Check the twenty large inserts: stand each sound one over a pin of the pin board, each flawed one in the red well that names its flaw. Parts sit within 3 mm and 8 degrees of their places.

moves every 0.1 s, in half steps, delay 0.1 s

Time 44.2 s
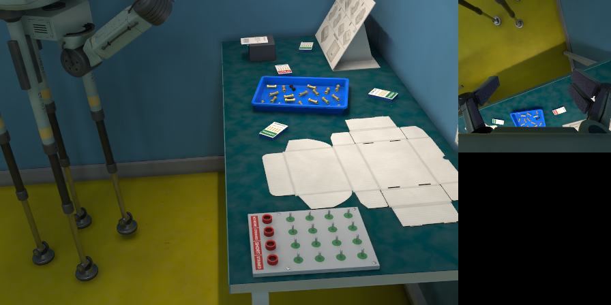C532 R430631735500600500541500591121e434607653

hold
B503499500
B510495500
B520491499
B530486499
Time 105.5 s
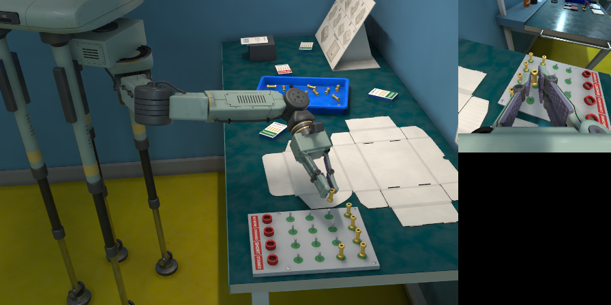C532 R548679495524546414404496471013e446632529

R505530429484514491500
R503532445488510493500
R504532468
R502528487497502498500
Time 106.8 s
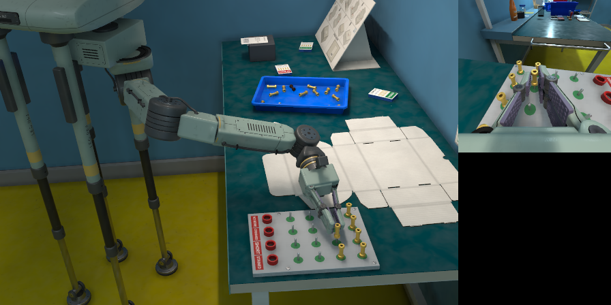C532 R549692479517534408402500482013e452642529

R500520500
R500514500500500500510
R500506500500500500509
R500502500
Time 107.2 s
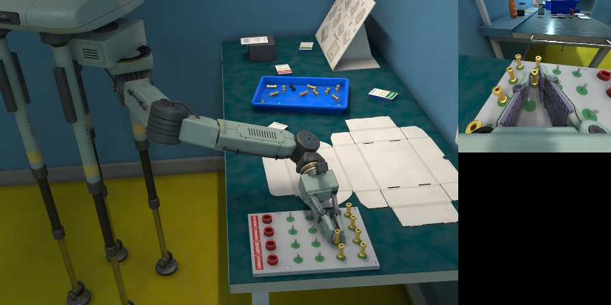C532 R549696479518534408402500481017e453645528

hold
R499498502
R498484509
R499470519503498500500
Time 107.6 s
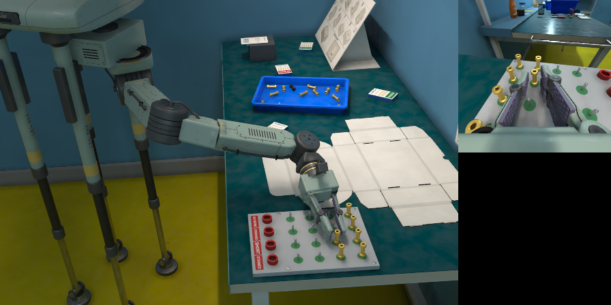C532 R549695480518534408402500481023e453645528

R500460540507496498500
R502458564514494495500
R506462589522490491500e483466500
R508468608526488489500
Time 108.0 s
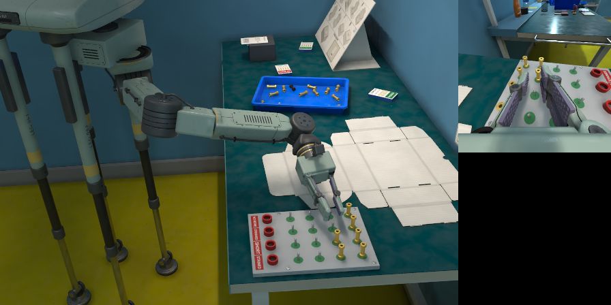C532 R549687490522540411403504478023e450640528

R509472619528488489500
R510478624532488491500
R510482624533488492500
R512484626535490493500
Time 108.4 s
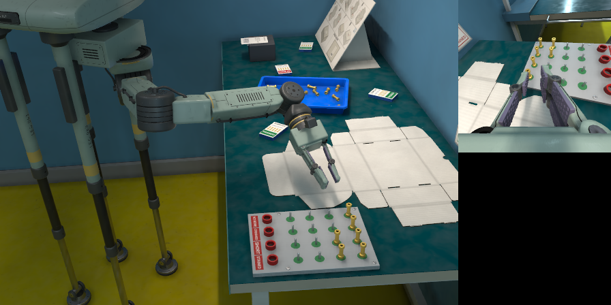C532 R551681515533555424406517471023e447636528

R512488626534490495500e520500507
R512490626534490498500
R512490626534490498500
R513492624534490501500
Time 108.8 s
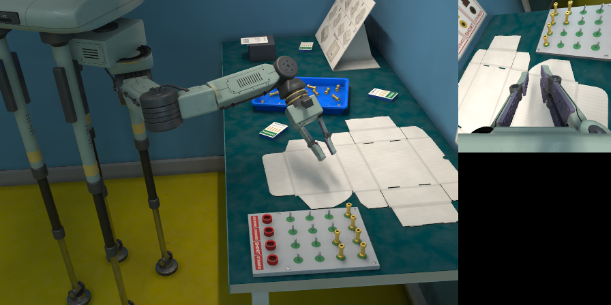C532 R553678541541570442409528470023e451636529

R514494622533492502500
R514496625535492503500
R513498627534492505500
R514498625532492507500
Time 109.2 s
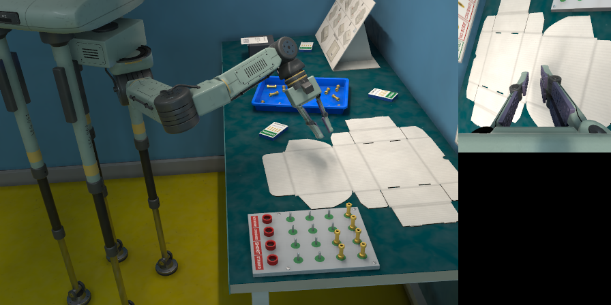C532 R556677567542582463410534472023e459639532

R514498625533492509500
R513500624532494511500
R512502621530494513500
R514502622529494514500
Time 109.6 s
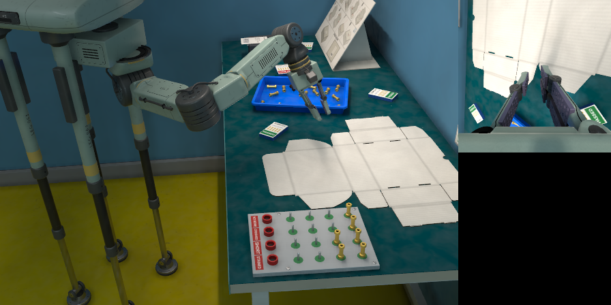C532 R559677594537591485409533475023e472642540

R515504621526494515500
R515504621526494515500
R514506625527494517500
R514508625526496519500
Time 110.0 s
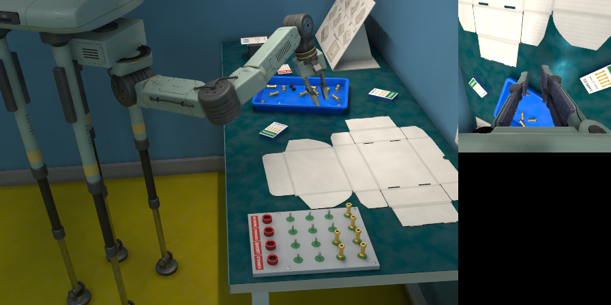C532 R562678620527596505406527477023e485645551

R516512624523496519500
R517512622522494521500
R516516624521494523500e551520592
R514518615517496520500e542524591
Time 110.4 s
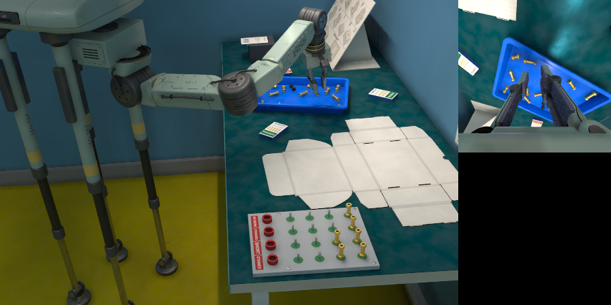C532 R565680646511597521404515478023e498647569

R513522607516496519500
R513524594511496518500
R511526573508498513500
R508528553506498509500
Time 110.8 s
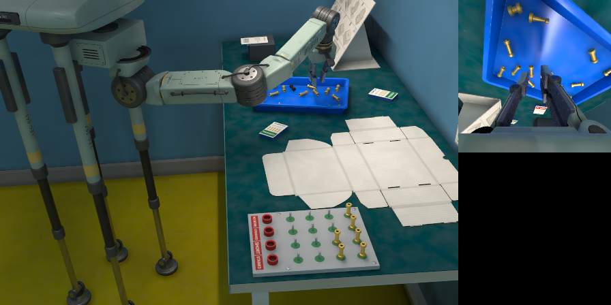C532 R568685668495595531403503476023e506651588

R505528531504500505500
R502524514503500502500
R501514506
R502506501
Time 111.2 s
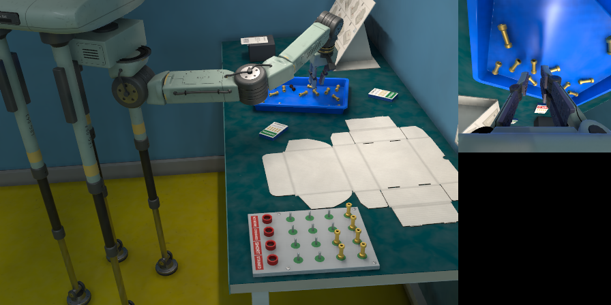C532 R568690674491594533403500475023e507654596

hold
hold
R500510500
R500522500500502500500
R500534500
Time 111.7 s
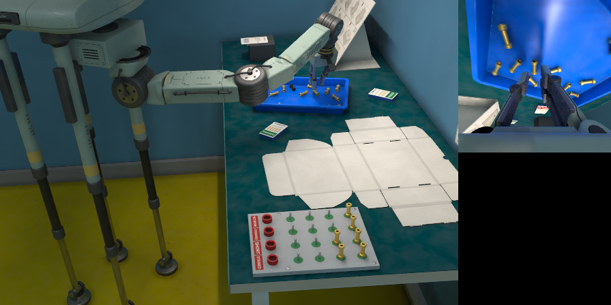C532 R569691674492594533403500475023e507655596

R501536498
R500530500
R500518500500500500486
R500508500
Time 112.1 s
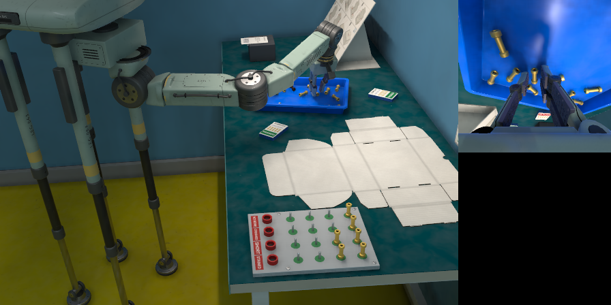C532 R569698674492594533403500476023e507658595

hold
hold
hold
hold
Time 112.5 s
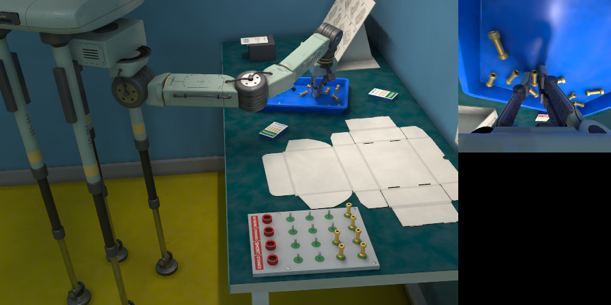C532 R569699674492594533403500476014e507659595

R500496500
R498482499500500500504
R498462493498500499500
R496448472495502494500
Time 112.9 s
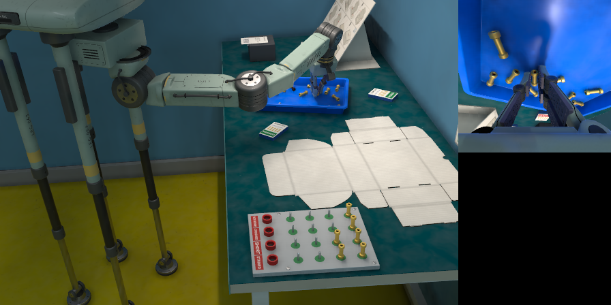C532 R569698674492594533403500476013e507658595

R493442445493502490500
R490444416489502484500
R487450393485504479500e471478411
R485460382481504479500e463480408
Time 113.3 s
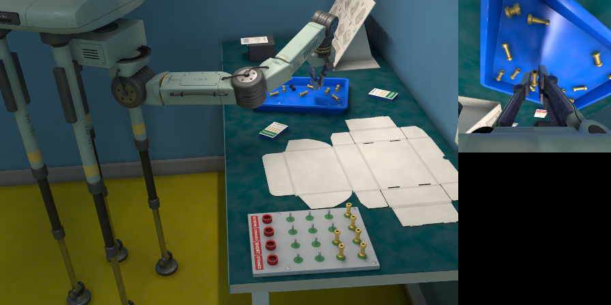C532 R567686663500596528403507477013e505651585

R483468375480504480500
R484474374477504481500
R485480372475504479500
R485484372473504480500
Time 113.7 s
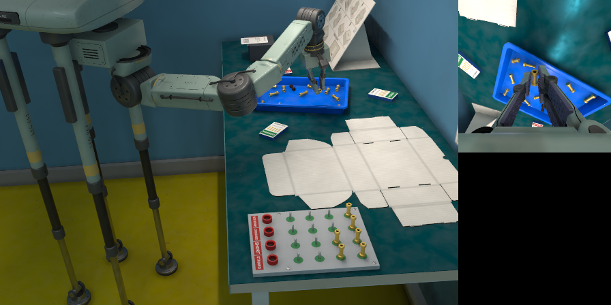C532 R564679637517598515404519479013e496647565

R486486375472504484500
R486488375471506486500
R486490375471506486500
R485492372468506486500e442480450
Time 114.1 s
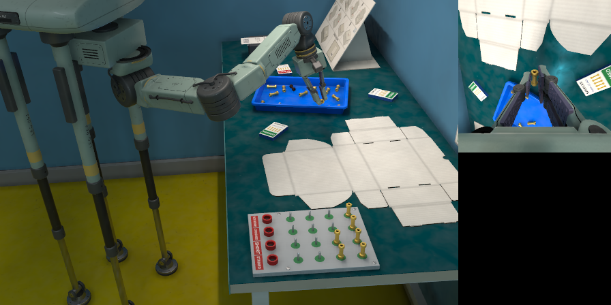C532 R561676611530595495407528477013e483641550

R486494375467506488500e443482456
R486496375467506491500e444482461
R486498375466506492500e445484464
R487498373465508494500e447484468
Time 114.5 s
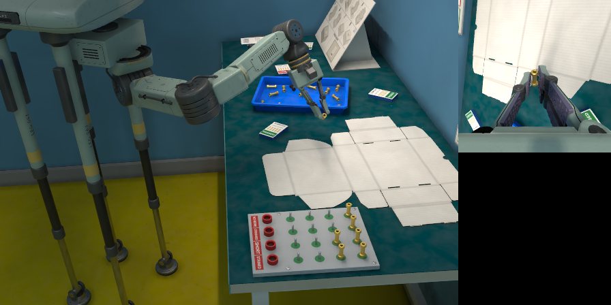C532 R557674584538588472409531474013e470637540

R487500376466508495500e449480475
R487504376465508497500e452484477
R487504373464508498500e456482482
R488506374464510501500e464486485
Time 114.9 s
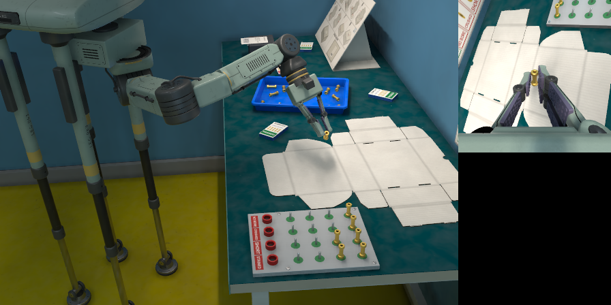C532 R555675557539577449408527471013e459634534

R489508377466510502500e468488489
R488512374465510504500
R490512373465510504500
R490516376465512507500
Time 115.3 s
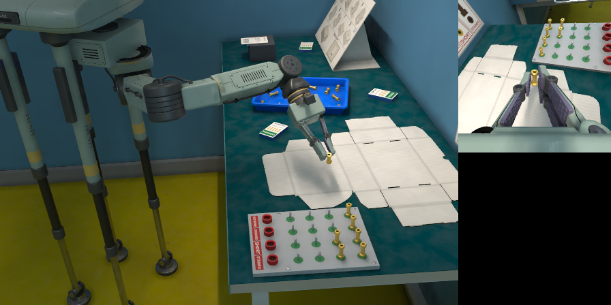C532 R552676530533562429406518472013e452631531

R491520381467512508500
R492522392470510507500
R491526404474510508500
R495528426481508506500
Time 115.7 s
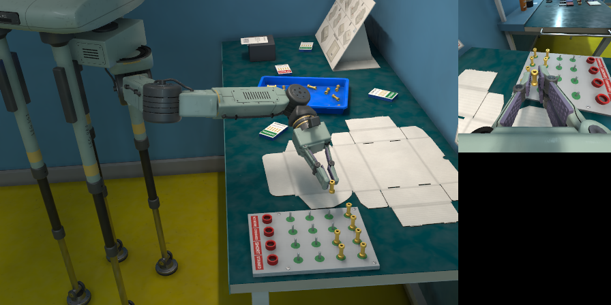C532 R550680504524544413403507477013e451633530

R497532443485506504500
R500530470490504503500
R501528488
hold
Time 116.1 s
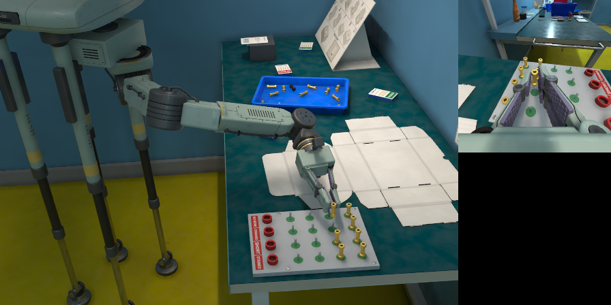C532 R549686492518534408402500481013e454637530

R500506500
hold
hold
R502504501
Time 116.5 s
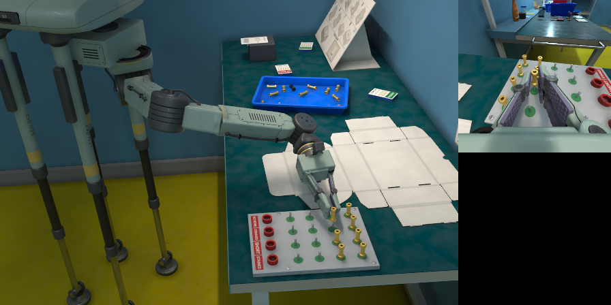C532 R548688491518534408402500481013e454638530

R500508500
R500514500
R500518500
R500522500
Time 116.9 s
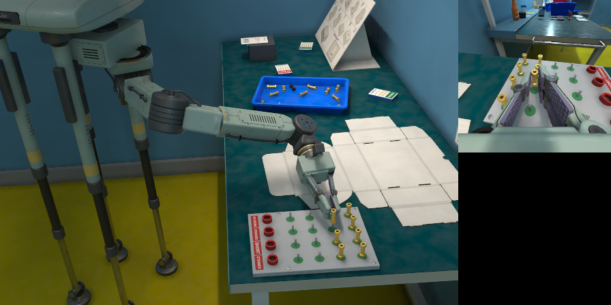C532 R549690491518534408402500481013e454639530

R500524500
R500520500
R500512500500500500510
R500506500500500500509
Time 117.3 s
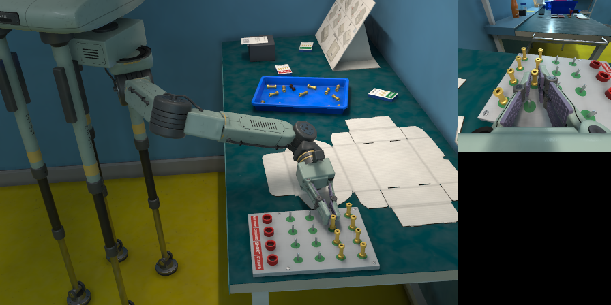C532 R549695491518534408402500481013e455642530

hold
hold
R500496500
R498484509
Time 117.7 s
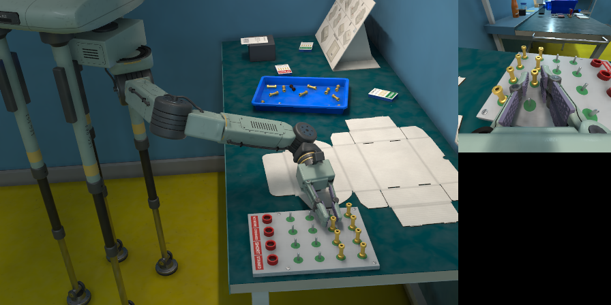C532 R549695492518534408402500481023e455642530

R497468520504498498500e496474502
R502460544509496494500
R507458568516496489500
R511466593523494482500
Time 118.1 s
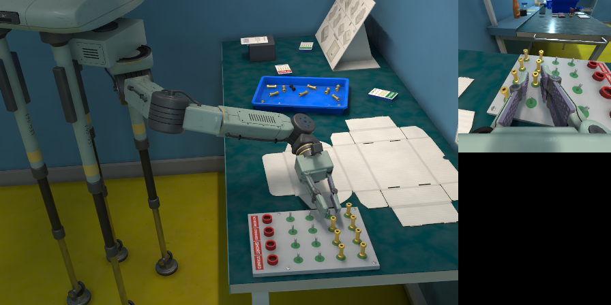C532 R549690496519536409402503480023e454638530

R515468611528494479500
R516474619531494478500
R517480625533494479500e515504506
R518484627534496481500e520508507
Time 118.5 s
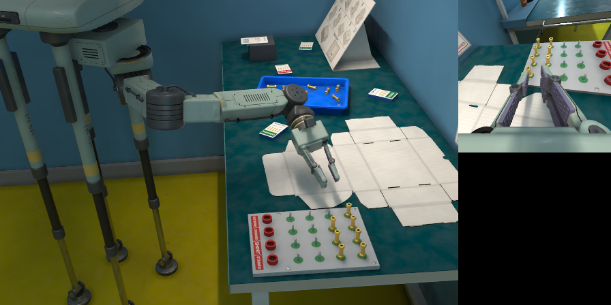C532 R551683518529549418405520478023e453637530

R518486627536496482500e527514510
R519488626538498486500e533518512
R519490626540498487500
R520492627538498489500
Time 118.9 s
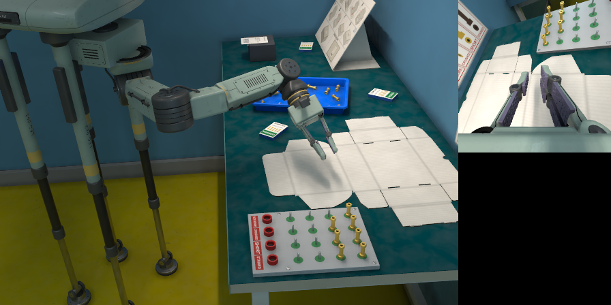C532 R555680545539564434409538483023e458639532

R522494625537500490500
R520496624538502493500
R520496627539502494500
R520498624540502497500
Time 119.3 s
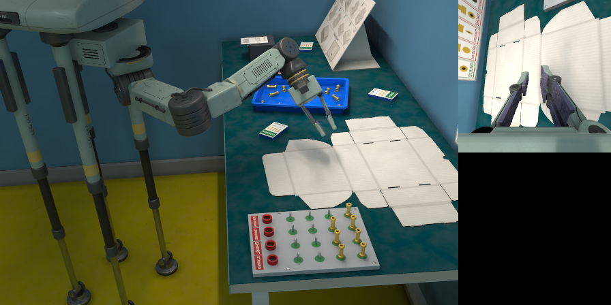C532 R559678571544576453412548495023e468644537

R520500621538502499500
R520500624537502500500
R522500628538504503500
R522502625537504507500
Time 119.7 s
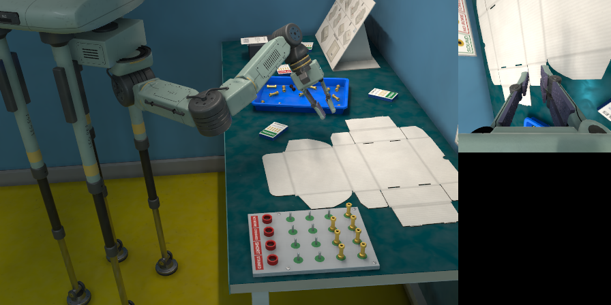C532 R563678598544586475413548510023e480649546

R522504625536504509500
R521506623534506508500
R521508623533506509500
R521508623532506514500
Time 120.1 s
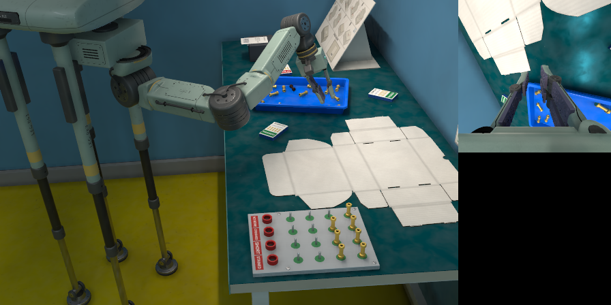C532 R568678624538592496411538525023e492653560

R523510624531506515500
R522514625530506517500
R520518617527506517500
R519520606523506517500
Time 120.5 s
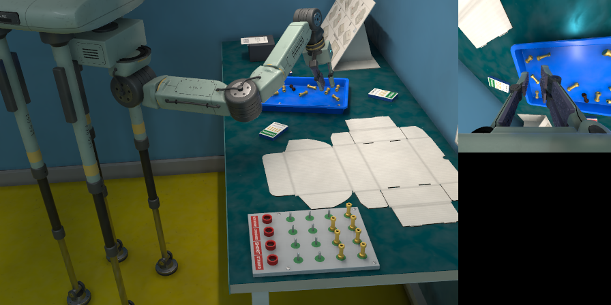C532 R573681651527595516409520536023e502656577

R517522595518504516500
R516524576514504511500
R511526556511504508500
R508528533506502505500
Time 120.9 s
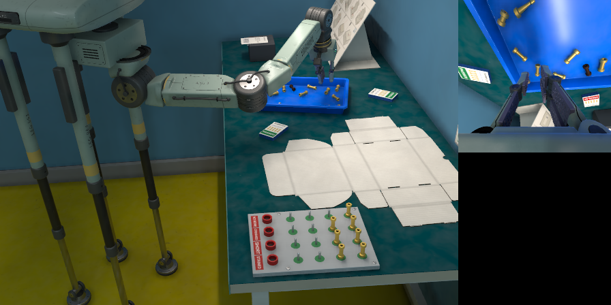C532 R576685671517595528409504541023e507658593

R504526515503500502500
R502516504
hold
hold
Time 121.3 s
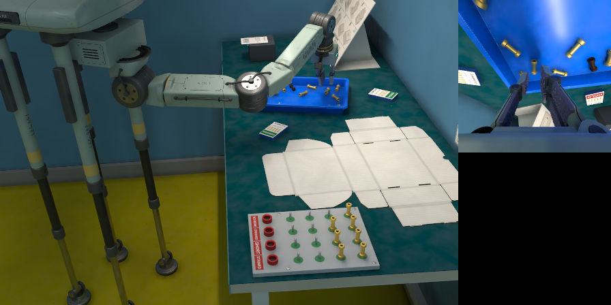C532 R577690676514594531409500542023e507660596

hold
R500512500
R500524500
R500534500
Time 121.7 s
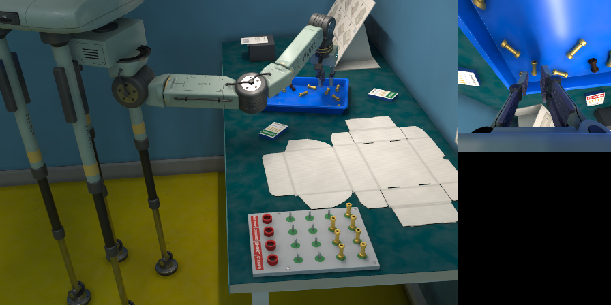C532 R577692676514594531409500542023e507661596

R500534500
R500528500
R500518500500498500486
hold
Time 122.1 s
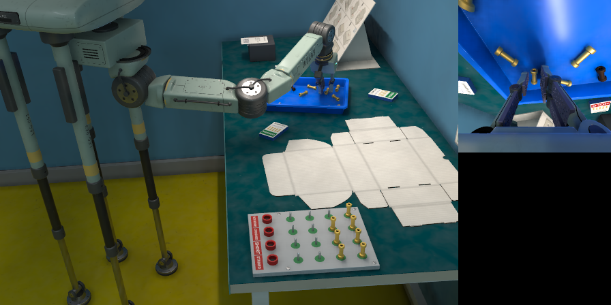C532 R577698676514594531409500542023e507665595

R500502500
hold
hold
hold
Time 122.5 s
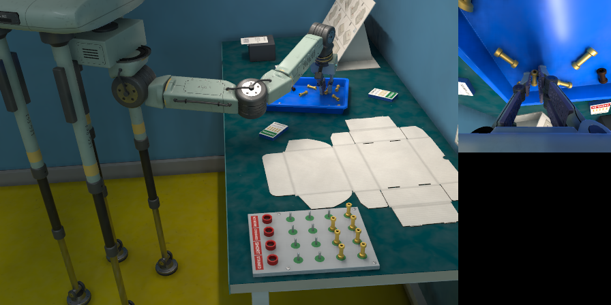C532 R577699676514594531409500541014e507665595

R500498500
R498482499500500500504
R499464494
R496450475494502498500
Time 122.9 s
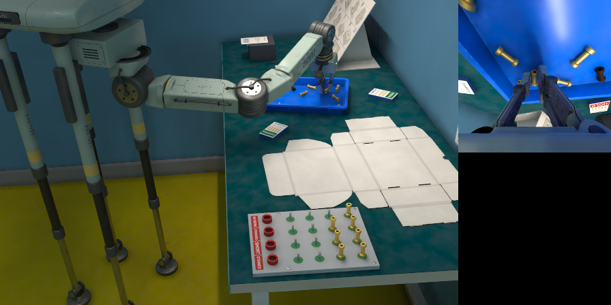C532 R577696676514594531409500541013e507664595

R491444451487502498500e499470482
R487446423480502497500
R484452401477504498500
R482460390472506497500
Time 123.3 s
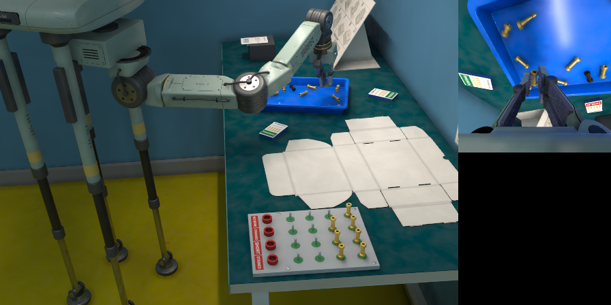C532 R575685664517596521410507542013e506658591

R481468384468506499500
R481476381468504503500e478446446
R481480381468504503500e470416443
R480482379466504505500e462400447
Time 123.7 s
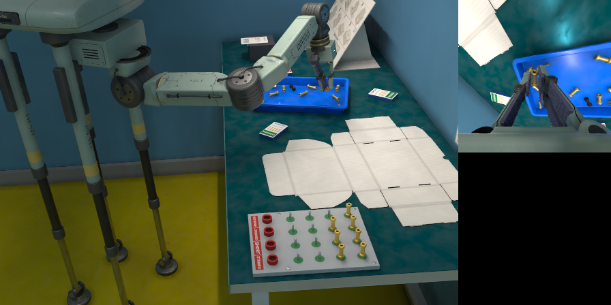C532 R571679639518598499411517543013e502649579

R480484379466504505500e458400456
R482488380467506508500e462432464
R482490377468506509500e471458471
R482494380469506512500
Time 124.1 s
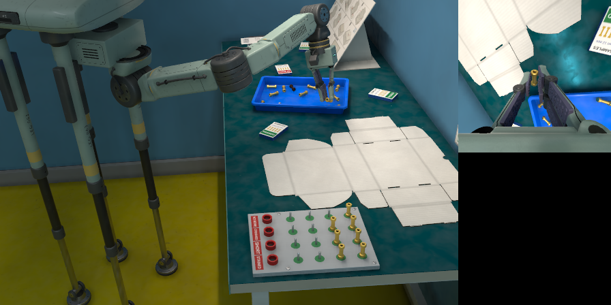C532 R567676614514596475412523541013e494631568

R482494380468506513500
R483494378468506513500
R484498381468506513500
R483500378468506516500
